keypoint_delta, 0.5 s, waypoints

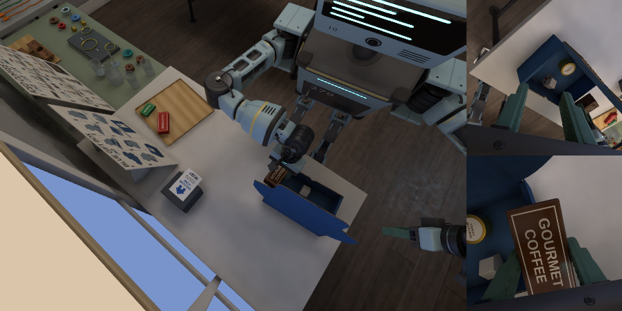R 161 787 271, -13 98 -14, -78 -2 62, 56. L 439 653 52, -37 90 23, -93 -37 -7, 40. Base. Camera 915, -1 92 40, 100 1 0

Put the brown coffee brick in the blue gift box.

R628510398503500502503500487 L500500500500500500500500500 B500500500
